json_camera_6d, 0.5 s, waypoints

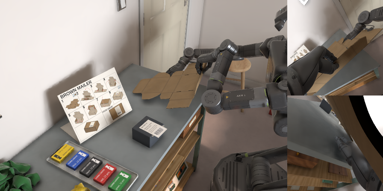R 200 -79 1954, -22 90 38, -66 15 -74, 30, tips 55 104 75, 27 143 97, 5 153 102, -18 144 98, -39 119 90. L 328 -136 1655, -10 78 62, 83 41 -38, 0, tips 16 -41 123, 21 -54 126, 3 -51 124, -13 -47 121, -27 -50 110. Base. Camera 1831, 0 -81 -59
{"right": {"position": [0.200, -0.079, 1.954], "rotation": [0.722, 0.411, -0.557, -0.657, 0.154, -0.738], "gripper": 0.030, "thumb": [0.055, 0.104, 0.075], "index": [0.027, 0.143, 0.097], "middle": [0.005, 0.153, 0.102], "ring": [-0.018, 0.144, 0.098], "little": [-0.039, 0.119, 0.090]}, "left": {"position": [0.328, -0.136, 1.655], "rotation": [0.551, -0.472, 0.688, 0.828, 0.412, -0.380], "gripper": 0.000, "thumb": [0.016, -0.041, 0.123], "index": [0.021, -0.054, 0.126], "middle": [0.003, -0.051, 0.124], "ring": [-0.013, -0.047, 0.121], "little": [-0.027, -0.050, 0.110]}, "base": [0.000, 0.000, 0.000]}

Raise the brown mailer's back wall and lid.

{"right": {"position": [0.182, -0.059, 1.931], "rotation": [0.697, 0.426, -0.577, -0.674, 0.114, -0.730], "gripper": 0.030, "thumb": [0.056, 0.103, 0.075], "index": [0.027, 0.143, 0.097], "middle": [0.004, 0.154, 0.102], "ring": [-0.018, 0.144, 0.098], "little": [-0.040, 0.121, 0.087]}, "left": {"position": [0.353, -0.078, 1.687], "rotation": [0.531, -0.449, 0.719, 0.789, 0.571, -0.226], "gripper": 0.000, "thumb": [0.017, -0.075, 0.105], "index": [0.019, -0.027, 0.113], "middle": [0.004, -0.043, 0.120], "ring": [-0.012, -0.044, 0.119], "little": [-0.027, -0.051, 0.110]}, "base": [0.000, -0.001, 0.000]}
